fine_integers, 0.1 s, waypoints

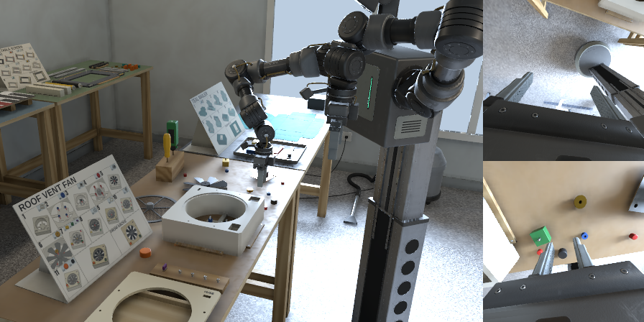R 305 -305 77, 0 0 -100, -63 -77 0, 36. L 398 316 456, 0 0 -100, -61 -79 0, 110. Base. Camera 1057 1299 878, -35 -86 -38, -93 37 3
30460,-30454,7717,29578,-10566,22,3636,39837,31635,45616,-29709,10154,-25,11000,0,0,0

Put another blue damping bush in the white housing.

27766,-32108,6333,29594,-10570,-1,3636,39825,31627,45614,-29679,10148,-29,11000,-5,-1,-15
